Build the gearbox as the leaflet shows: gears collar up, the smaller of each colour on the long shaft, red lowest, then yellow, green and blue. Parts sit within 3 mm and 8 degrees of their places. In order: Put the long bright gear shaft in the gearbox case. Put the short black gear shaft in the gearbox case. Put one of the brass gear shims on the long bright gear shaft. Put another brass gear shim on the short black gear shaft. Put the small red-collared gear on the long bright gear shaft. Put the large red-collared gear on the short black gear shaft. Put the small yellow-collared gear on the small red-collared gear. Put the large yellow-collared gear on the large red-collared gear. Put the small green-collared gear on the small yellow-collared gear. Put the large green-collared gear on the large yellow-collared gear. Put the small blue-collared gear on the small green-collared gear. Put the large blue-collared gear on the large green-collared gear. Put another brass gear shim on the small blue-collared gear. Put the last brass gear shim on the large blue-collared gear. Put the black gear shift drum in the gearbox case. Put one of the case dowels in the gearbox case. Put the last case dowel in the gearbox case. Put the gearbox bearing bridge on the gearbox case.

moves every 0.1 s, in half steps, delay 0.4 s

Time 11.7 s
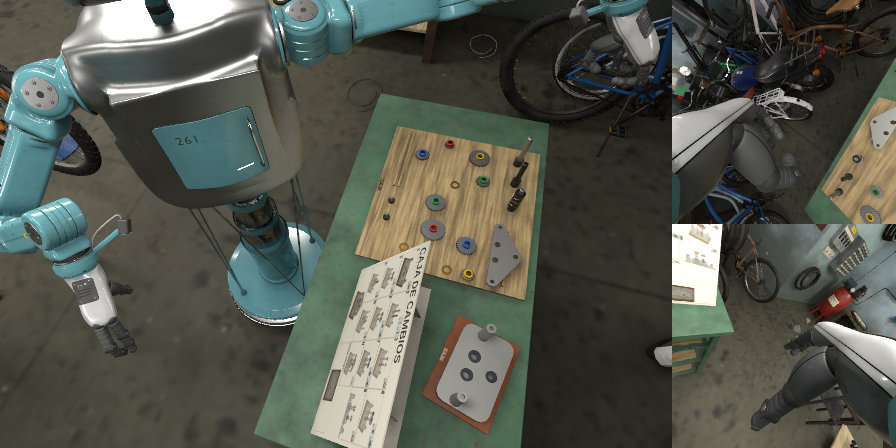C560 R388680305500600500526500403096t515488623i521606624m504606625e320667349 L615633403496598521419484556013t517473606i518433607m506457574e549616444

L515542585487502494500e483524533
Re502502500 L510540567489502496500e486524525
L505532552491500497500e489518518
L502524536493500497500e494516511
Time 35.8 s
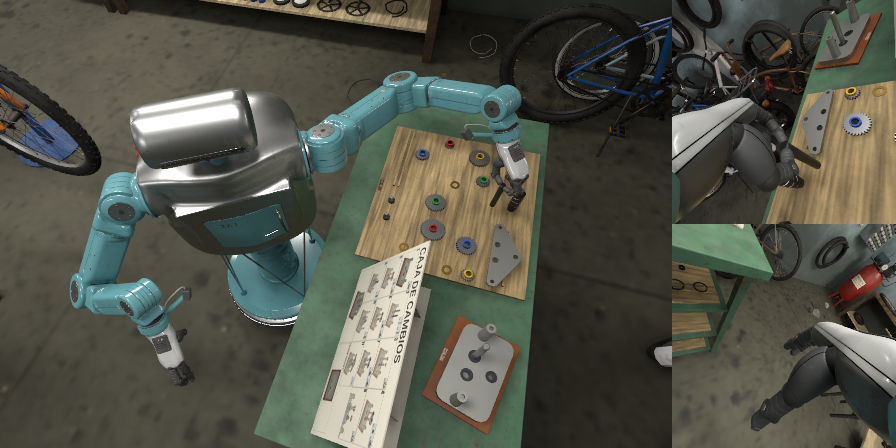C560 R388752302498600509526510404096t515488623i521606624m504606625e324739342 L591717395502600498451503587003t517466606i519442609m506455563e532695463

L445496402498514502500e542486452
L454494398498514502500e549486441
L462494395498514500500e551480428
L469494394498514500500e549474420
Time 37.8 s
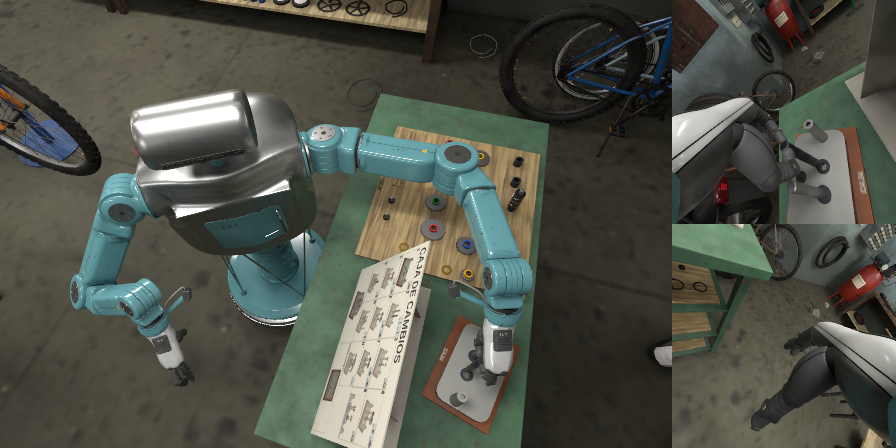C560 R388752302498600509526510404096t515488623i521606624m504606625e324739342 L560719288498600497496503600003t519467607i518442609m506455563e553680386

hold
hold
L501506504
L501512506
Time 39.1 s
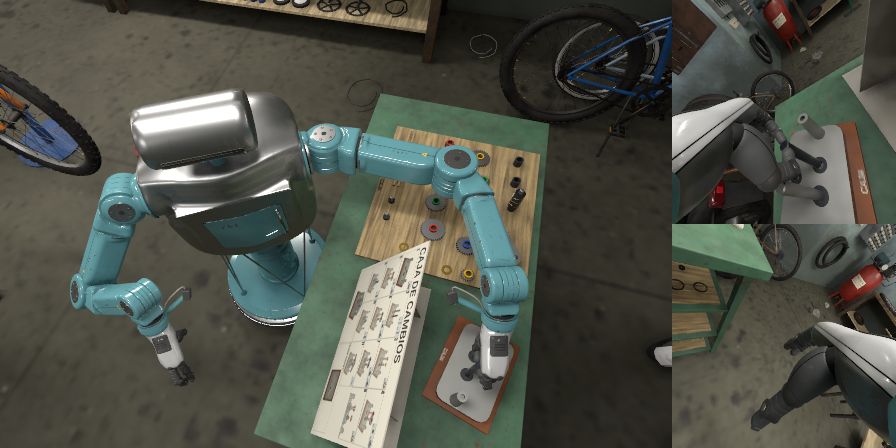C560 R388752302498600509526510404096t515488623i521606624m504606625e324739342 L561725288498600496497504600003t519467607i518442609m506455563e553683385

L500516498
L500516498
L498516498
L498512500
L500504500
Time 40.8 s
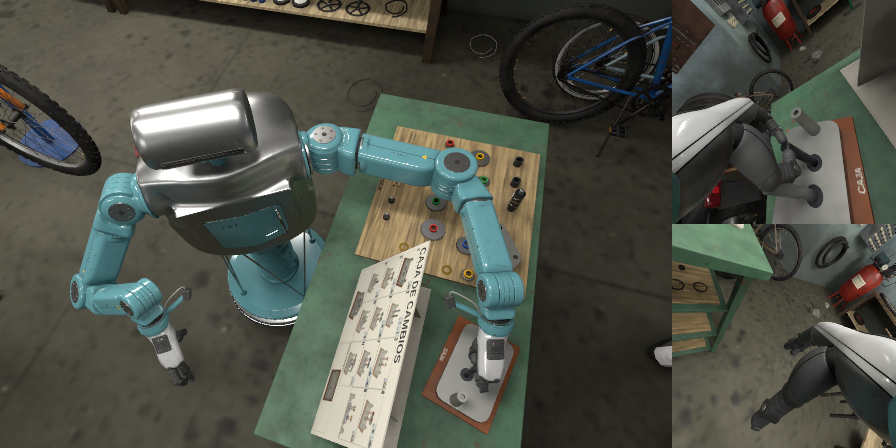C560 R388752302498600509526510404096t515488623i521606624m504606625e324739342 L560730288498600496497504600006t519469607i519441609m506455563e553685385

Lm500500506
hold
L500496500
L500482500m500500501
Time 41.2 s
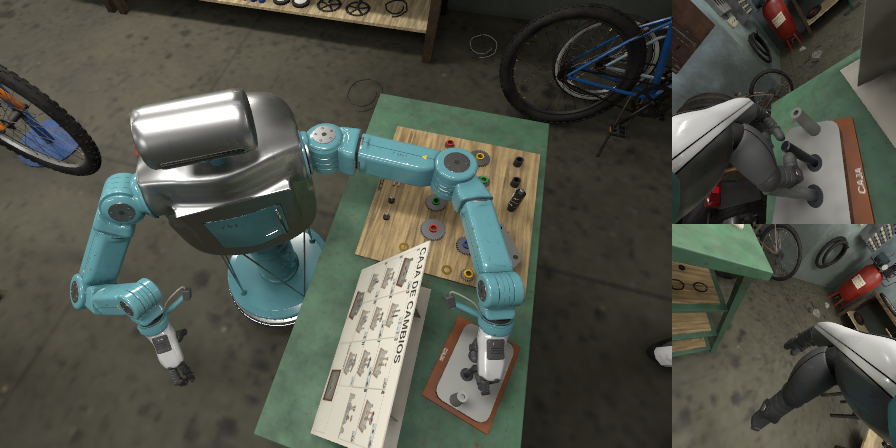C560 R388752302498600509526510404096t515488623i521606624m504606625e324739342 L560730288498600496497504600013t518473607i518434608m506456568e553685385

L501466504t499503500i499497500
L510452521501496504500t499508500i499493499
L520448543501494506500t499507500e509478539
L530466570501492508500
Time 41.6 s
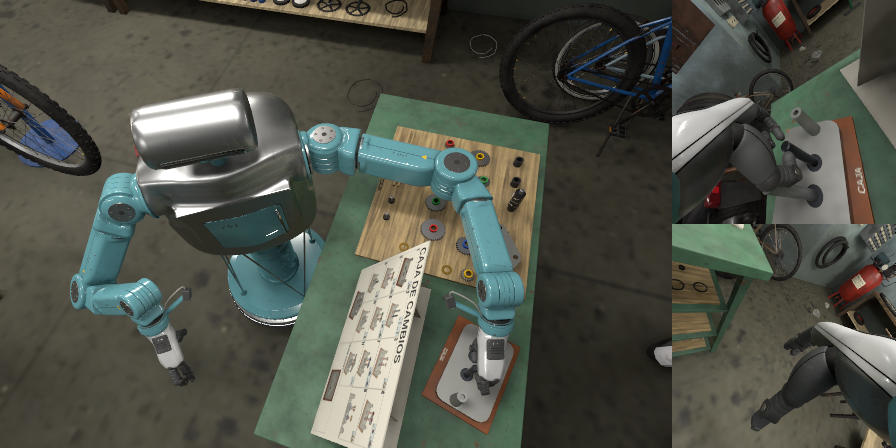C560 R388752302498600509526510404096t515488623i521606624m504606625e324739342 L560730288498600496497504600012t518472607i518434608m506456573e553685385

L540492589502490510500i500499500
L543514596502488512500
L539522597500490512500
L531526598500490512500
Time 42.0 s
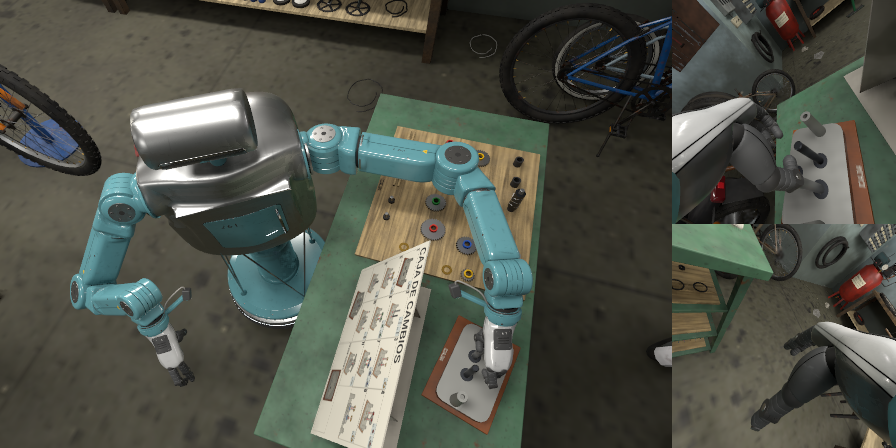C560 R388752302498600509526510404096t515488623i521606624m504606625e324739342 L562721292496600496495504600021t517478606i517428607m506456574e554681389

L521530600500490512500
L505532599500490510500
L488532597500490510500
L470530595500490512500
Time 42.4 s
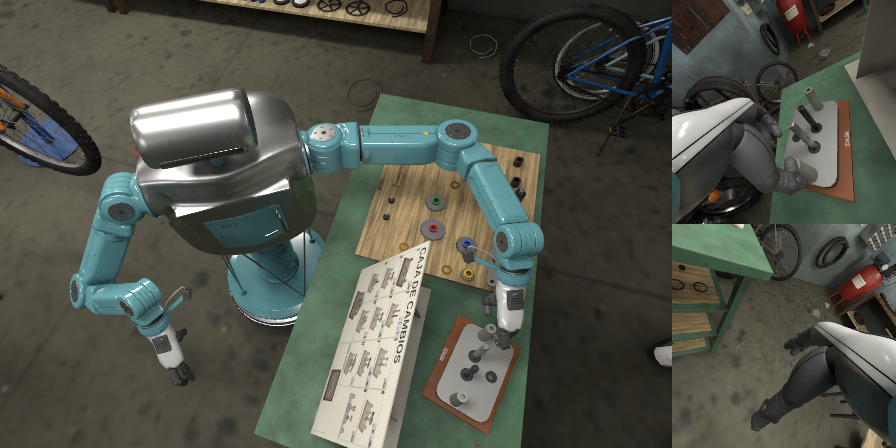C560 R388752302498600509526510404096t515488623i521606624m504606625e324739343 L571722312489599496487503599022t517479606i517427607m506456574e556683407

L456530589500490512500e467508593
L443530583500490510500
L434530576500490510500
L431530571500490512500
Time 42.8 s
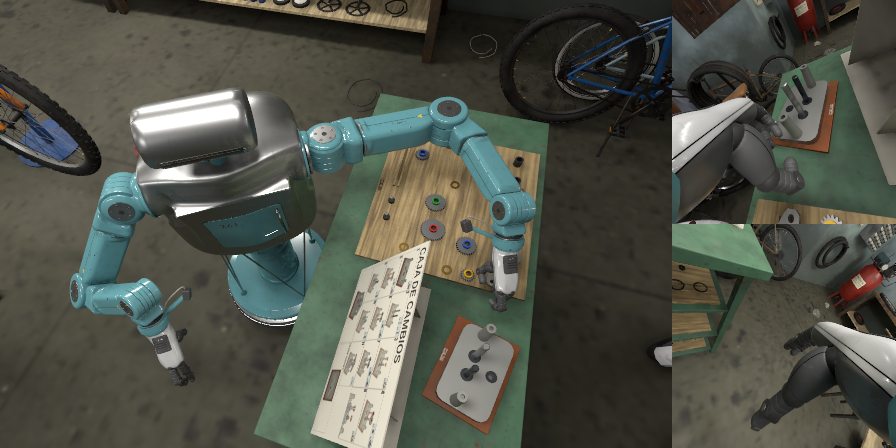C560 R388752302498600509526510404096t515488623i521606624m504606625e324739343 L572729333482598494479502598022t517479606i517427607m506456574e554685428

L434528564498490513500
L443526557498492511500e452502561
L455526546499494508500e459502548
L469524532499496506500e471502531
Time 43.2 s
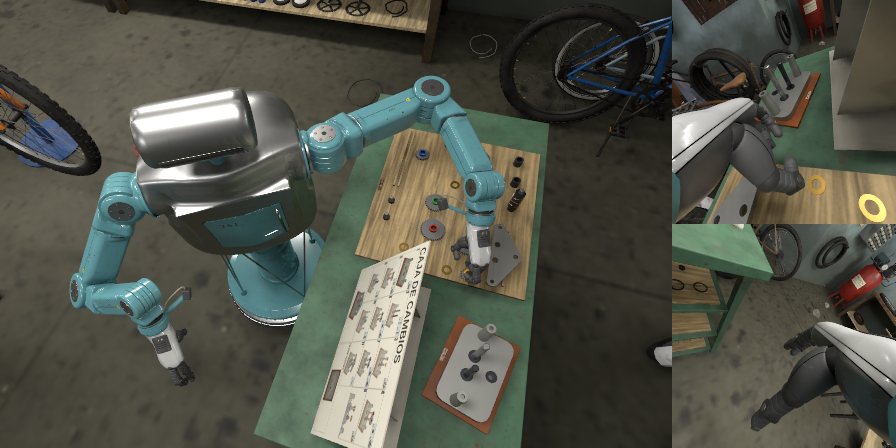C560 R388752303498600509526510404096t515488623i521606624m504606625e324739343 L560735351475597491471501596022t517479606i517427607m506456574e545686447

L479520520e483500517
L489512508500498502500e493500507
hold
hold
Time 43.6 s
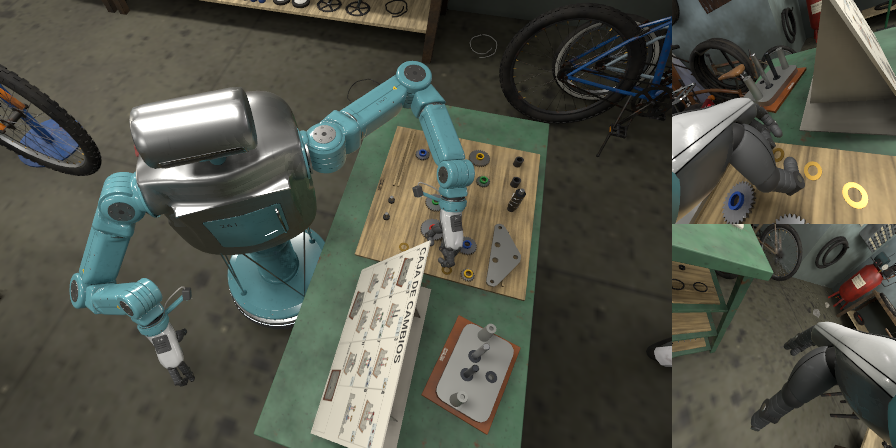C560 R388752303498600509526510404096t515488623i521606624m504606625e324739343 L548741363469594488465500594022t517479606i517427607m506456574e536685460

L502500500
L500502500
L496516499
L491532497
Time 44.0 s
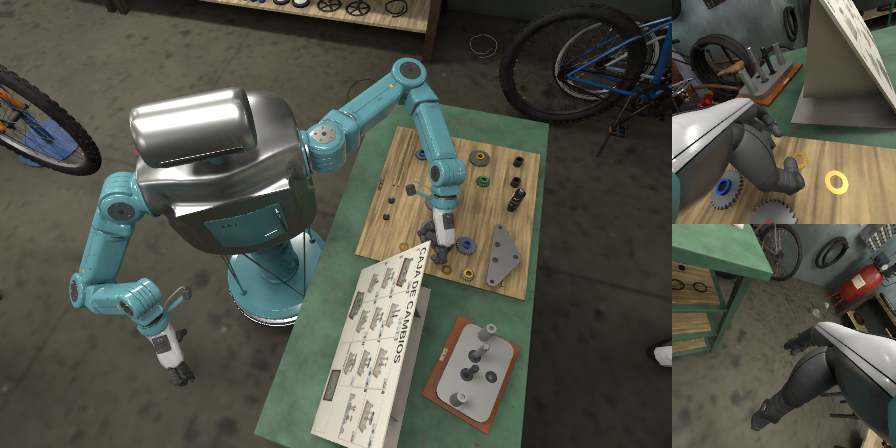C560 R388752302498600509526510404096t515488623i521606624m504606625e324739343 L545744366468594488463500593022t517479606i517427607m506456574e533685463

L491540497
L494542499
L498536500
L500524500
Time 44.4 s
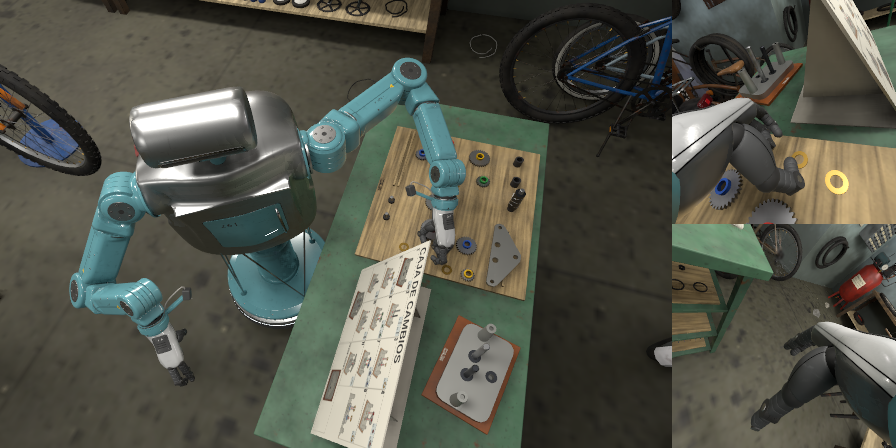C560 R388752303498600509526510404096t515488623i521606624m504606625e324739343 L544745366468594488464500593022t517479606i517427607m506456574e534685462

L500512500500500498500
hold
hold
Lt500497500i500502500
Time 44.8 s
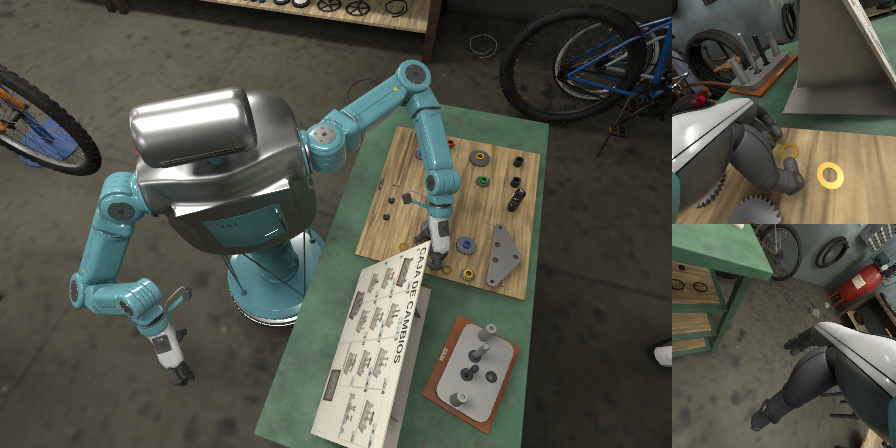C560 R388752302498600509526510404096t515488623i521606624m504606625e324739343 L543753365468594488464500593022t517479606i517427607m506456574e535685460

Lt500495500i500505500
hold
Li501505501
Li501505501
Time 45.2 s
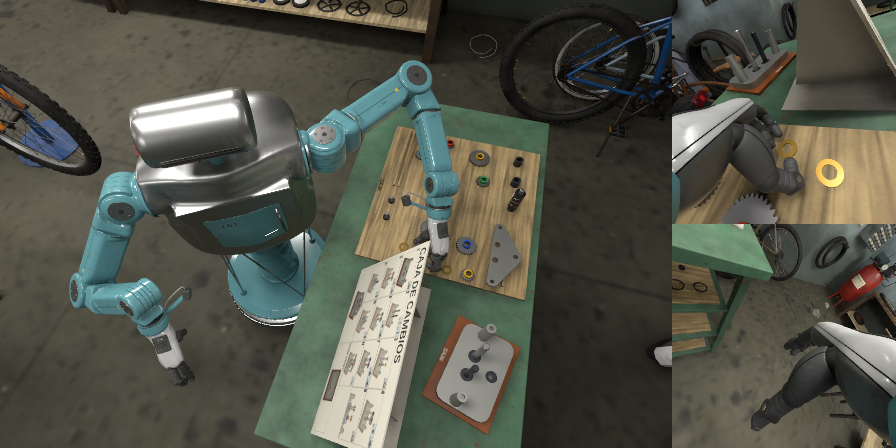C560 R388752302498600509526510404096t515488623i521606624m504606625e324739343 L543755365468594488464500593022t517479606i517427607m506456574e536685460

Lt501499500i501505500
Lt501498500i501505500
Lt500497500i500505500
Lt500500499i500501499
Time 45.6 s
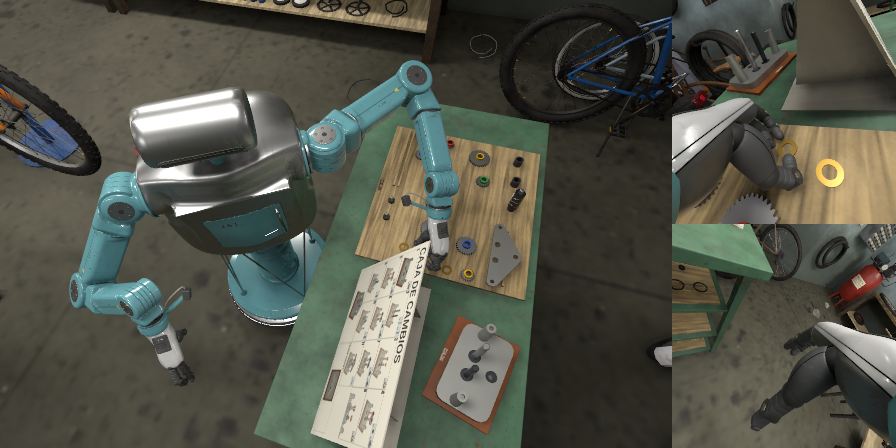C560 R388752302498600509526510404096t515488623i521606624m504606625e324739343 L543755365468594488464500593014t517474606i517433608m506456574e536685460

Lt500498498i500503497m500500498
Lt500497498m500500497
Lt500496499i501504498m500500497
Lm500500497
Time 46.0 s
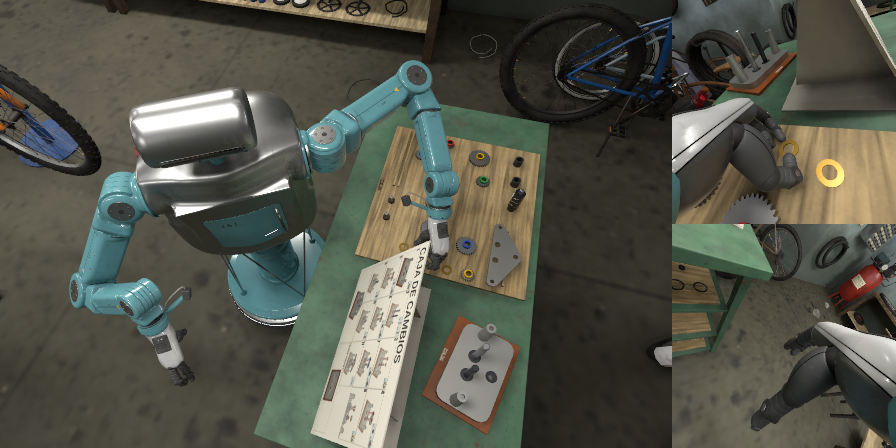C560 R388752302498600509526510404096t515488623i521606624m504606625e324739343 L543755365468594488464500593012t517473607i518437609m506456574e536685460

Lm500500497
Lm500500497
hold
L500498500m500500497
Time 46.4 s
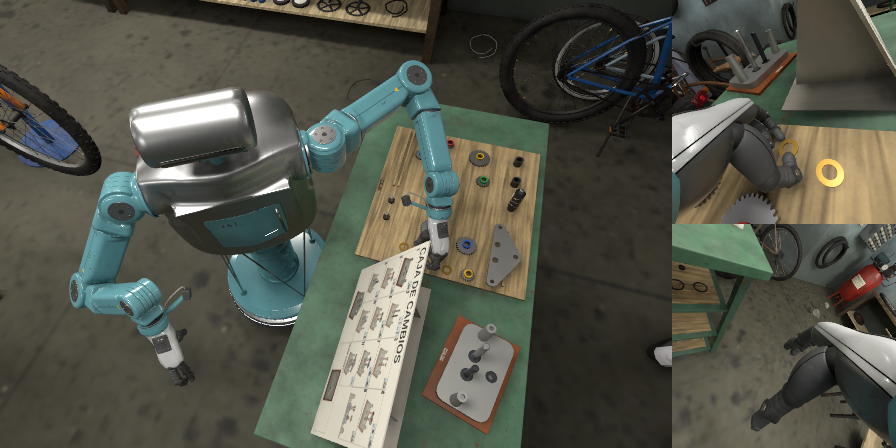C560 R388752303498600509526510404096t515488623i521606624m504606625e324739343 L543755365468594488464500593011t518472606i518436608m506456571e536685460

L500492500e496504503
L500486500e493506507
L500480500
L500476500t500498499i500504499m500499499
L500478500t500498499
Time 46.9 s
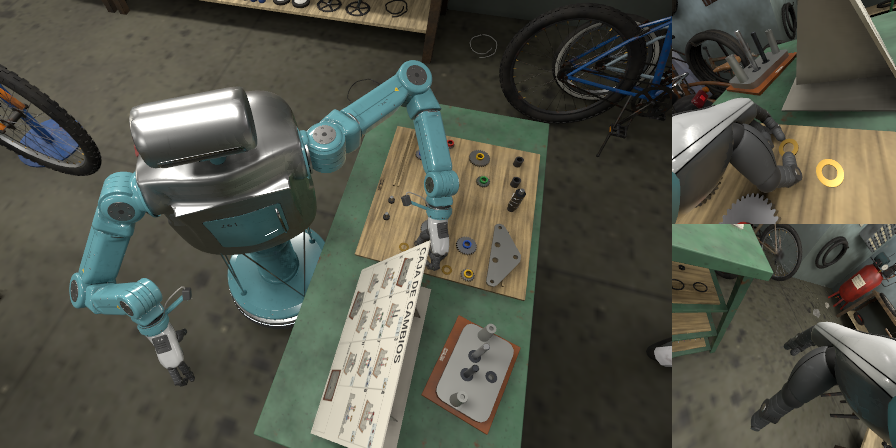C560 R388752302498600509526510404096t515488623i521606624m504606625e324739343 L543755365468594488464500593011t518472607i518436608m506456567e536685460

L500488500t500496501i500502502m500501509
L500496500i500503502
Lt500496501i500503501
Lt500496500i500505500
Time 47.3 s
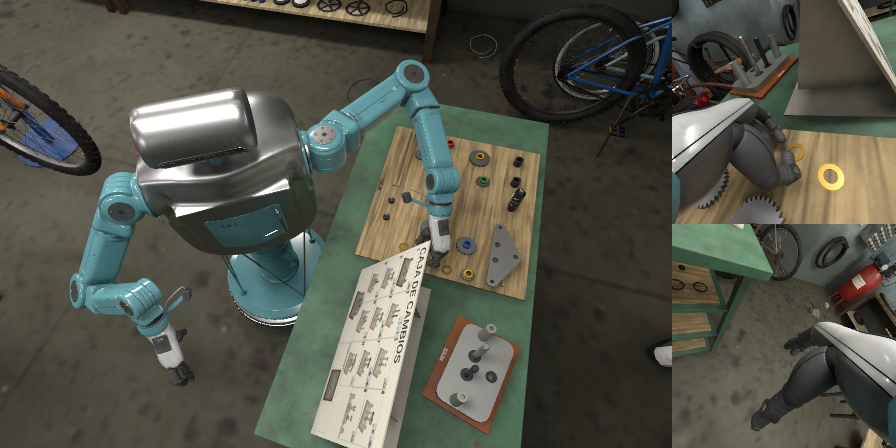C560 R388752302498600509526510404096t515488623i521606624m504606625e324739343 L543751365468594488464500593006t517470605i519441606m506456565e534686461

Li501505500
Lt500497500
L500498500500502500500t500504500i499492500
L500492500500506500500t500510501i498486499
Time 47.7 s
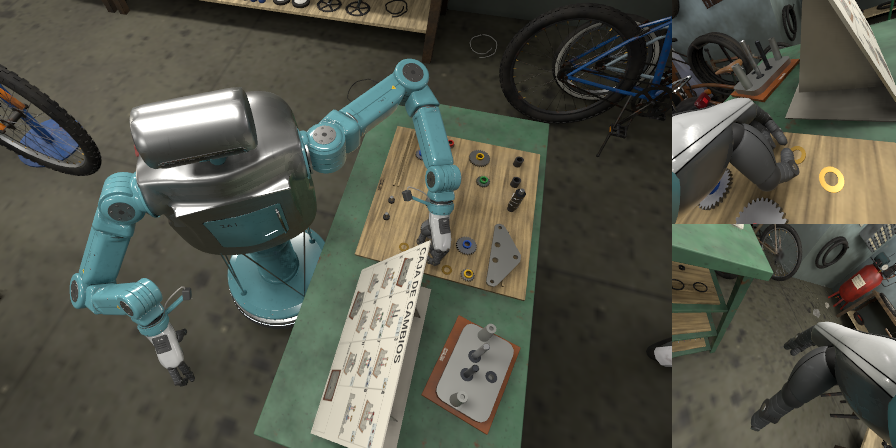C560 R388752302498600509526510404096t515488623i521606624m504606625e324739343 L543749365468594488464500593000t517466606i518444608m507457574e534685462

L500486500500510500500t499515500i497483499
L500482500500514500500t499512500i498487500
L500482500500514500500t499508500
L498486500500512500500t500503500
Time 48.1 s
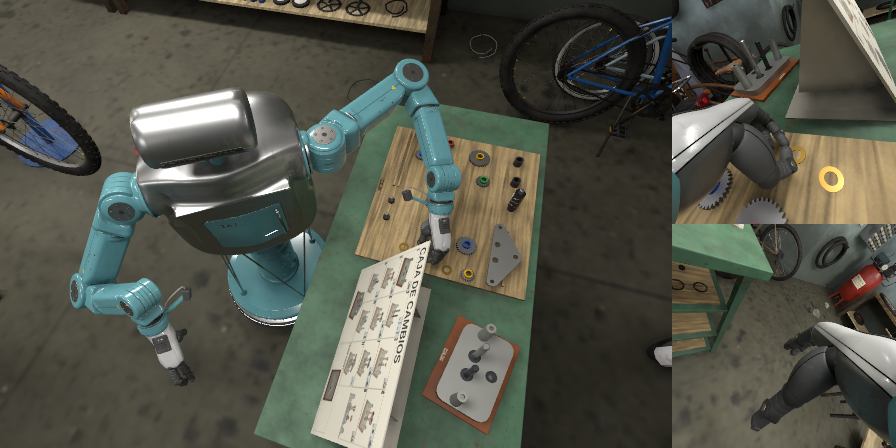C560 R388752302498600509526510404096t515488623i521606624m504606625e324739343 L543749365468594488464500593000t517463606i519446608m507457574e534685462

L500490500500508500500
L500494500
hold
hold
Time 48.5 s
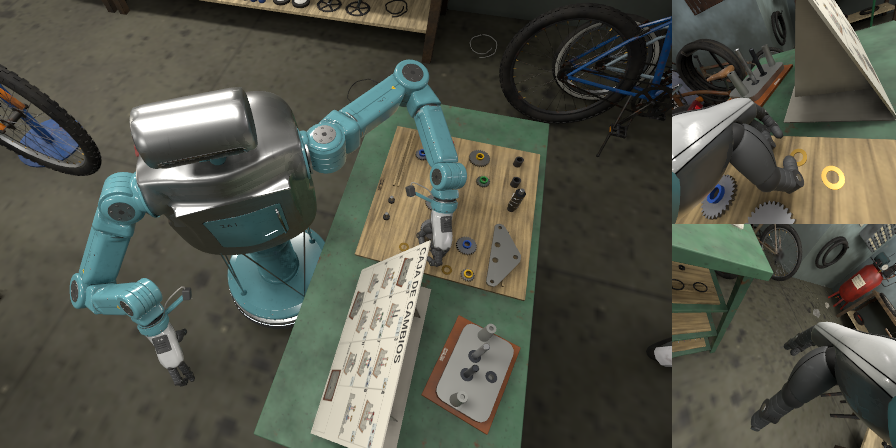C560 R388752302498600509526510404096t515488623i521606624m504606625e324739343 L543746366467594491472500596020t517478607i517428608m507457574e535686461

L496516499
L491534495
L491542495
L494542499
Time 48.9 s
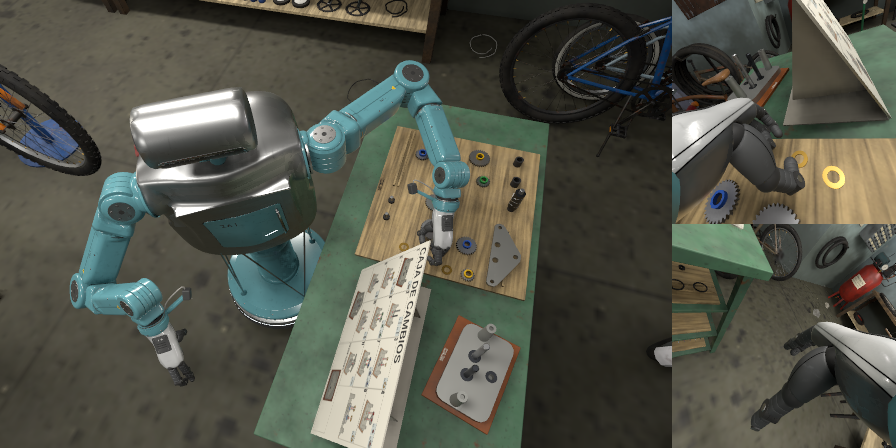C560 R388752302498600509526510404096t515488623i521606624m504606625e324739343 L543744366467594492476500597022t517479607i517427608m507457574e535686461

L496534501
L498524500
L500512500
hold
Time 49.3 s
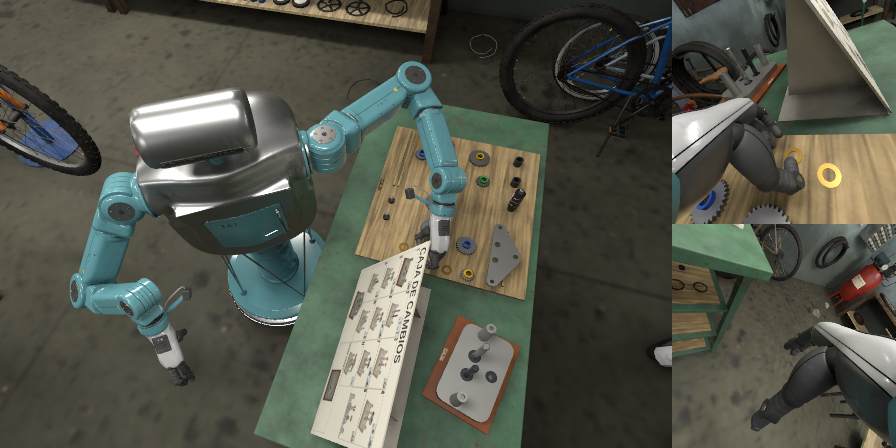C560 R388752302498600509526510404096t515488623i521606624m504606625e324739343 L542750365467594492476500597022t517479607i517427608m507457574e536686460

hold
Lt500495500i500505500
hold
Li501505500
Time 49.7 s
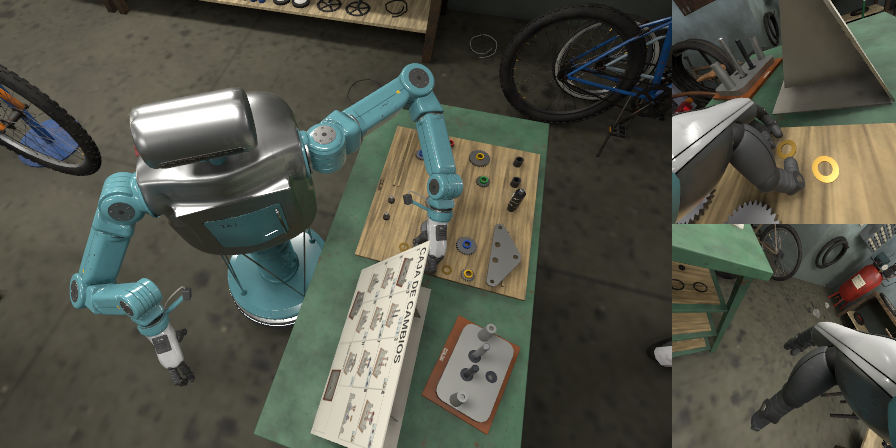C560 R388752302498600509526510404096t515488623i521606624m504606625e324739343 L541755365467594492476500597022t517479607i517428608m507457574e537686458

L500502500i501505500
Lt500498500i501505500
Lt500498500i500505500
Lt500497500i500505500
Lt500500499i500501499
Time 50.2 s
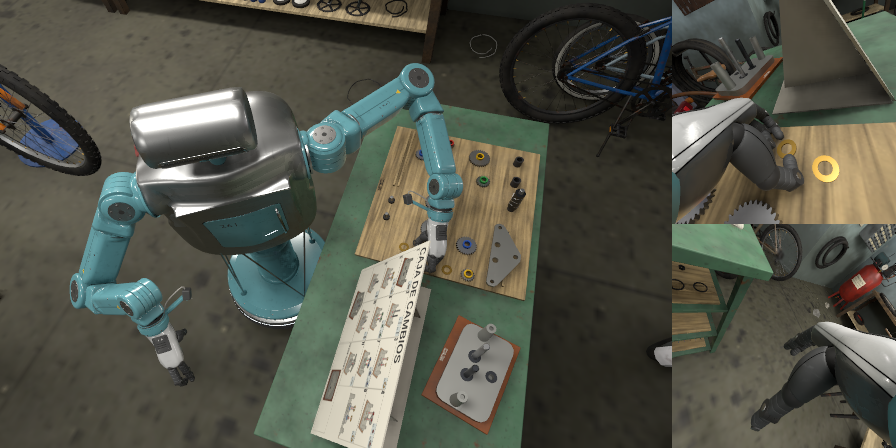C560 R388752303498600509526510404096t515488623i521606624m504606625e324739343 L541755365467594492476500597015t517475606i517432608m507457574e537686458

Lt500497499i501503498m500500498
Lm500500497
Lm500500497
Lt499497499i500505498m500500497
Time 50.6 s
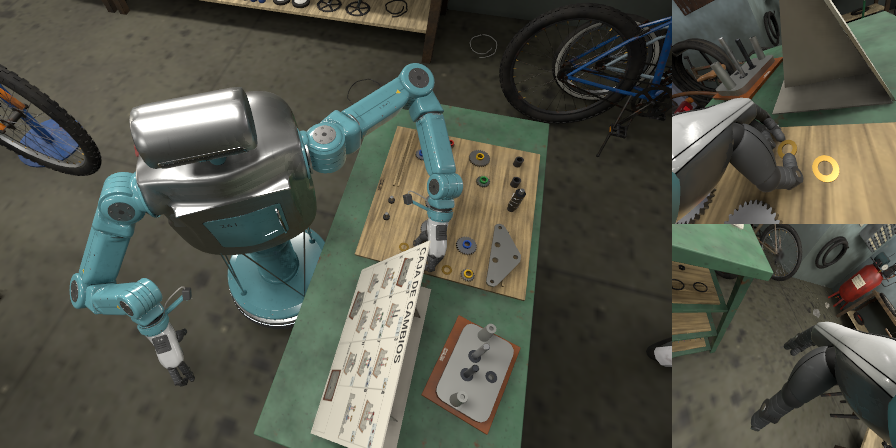C560 R388752303498600509526510404096t515488623i521606624m504606625e324739343 L541755365467594492476500597012t517474607i518437608m507457574e537686458

Lm500500497
Li501505498m500500497
Lm500500497
Lt499499499i500503499m500500499
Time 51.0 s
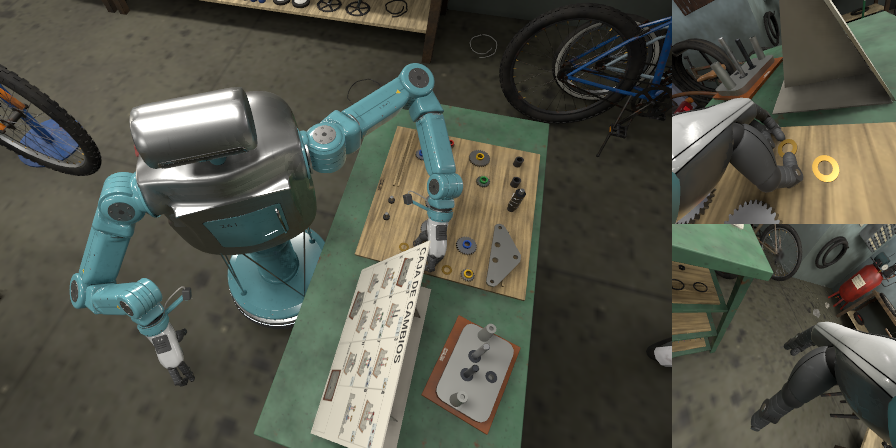C560 R388752303498600509526510404096t515488623i521606624m504606625e324739343 L541755365467594492476500597012t518473607i518436608m507457571e537686458

Lt500501500i499500500m500500502
Li500499500
Lt500502500i500498500
Lt500503500i500497500
